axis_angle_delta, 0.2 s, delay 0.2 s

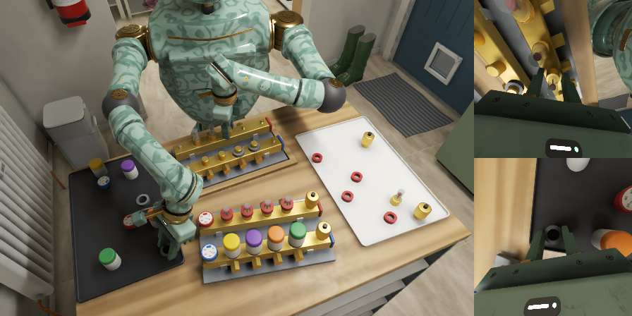R 713 -158 21, 23 -33 -91, -81 -59 0, 34. L 378 24 73, 0 0 -100, -95 32 0, 35. Base. Camera 1056 15 767, -63 3 -78, 10 99 -4

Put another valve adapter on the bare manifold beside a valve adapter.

right position: -0.1 0.1 -0.1; gripper: 2.3
base: 0.0 0.0 0.0
